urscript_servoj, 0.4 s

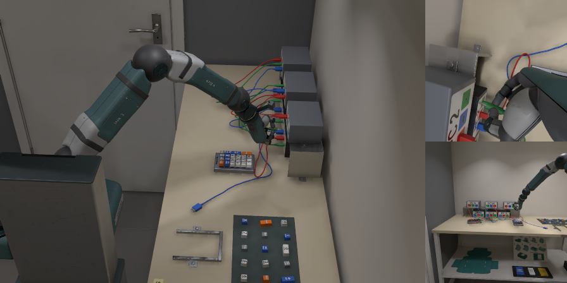R joints 52 42 91 14 159, 488 -550 136, 73 -58 -37, -41 6 -91, 1, tips 18 34 107, 19 54 109, 7 45 62. Torso joints 665. Base. Camera -987 -426 1184, 80 5 -60, 6 -100 0
servoj([0.9067, 0.7290, 1.5881, 0.2524, 2.7686])
rq_move(254)
set_thumb([0.018, 0.034, 0.107])
set_index([0.019, 0.054, 0.109])
set_middle([0.007, 0.045, 0.062])
set_torso([0.665])
set_base([0.000, 0.000, 0.0000])

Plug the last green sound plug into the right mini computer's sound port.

servoj([0.9153, 0.7444, 1.5458, 0.3110, 2.7072])
rq_move(255)
set_thumb([0.018, 0.040, 0.104])
set_index([0.021, 0.046, 0.104])
set_middle([0.007, 0.046, 0.062])
set_base([0.000, 0.000, -0.0002])
